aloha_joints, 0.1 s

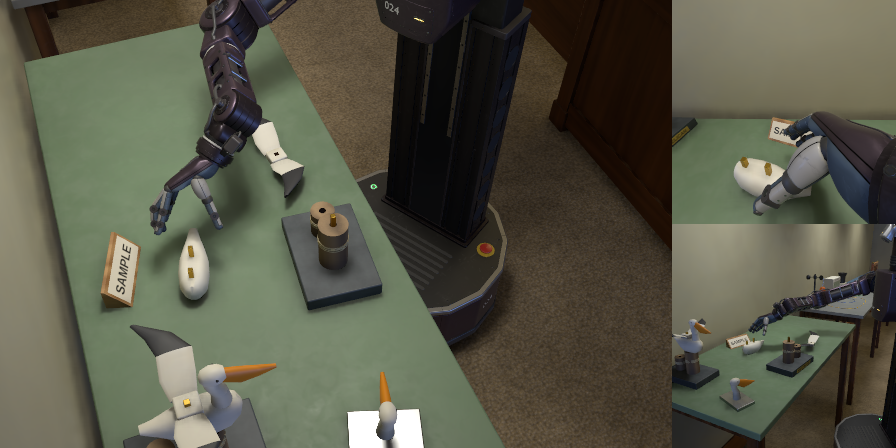R joints 66 20 -70 78 19 -67 121, 686 -34 899, 48 47 -74, 70 -72 0, 81, tips 12 -10 103, 17 88 105, 3 89 105, -10 84 104, -24 81 89. Torso joints 612. Base. Camera 1177 663 1875, -51 -40 -76, -62 79 0
[1.155, 0.354, -1.225, 1.362, 0.330, -1.178, 2.106, 1.00, 0.012, -0.010, 0.103, 0.017, 0.088, 0.105, 0.003, 0.089, 0.105, -0.010, 0.084, 0.104, -0.024, 0.081, 0.089, 0.612, 0.000, 0.000, 0.000]

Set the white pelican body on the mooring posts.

[1.154, 0.350, -1.226, 1.352, 0.327, -1.171, 2.106, 1.00, 0.012, -0.008, 0.104, 0.017, 0.086, 0.105, 0.003, 0.087, 0.105, -0.011, 0.087, 0.102, -0.024, 0.086, 0.086, 0.612, 0.000, 0.000, 0.000]
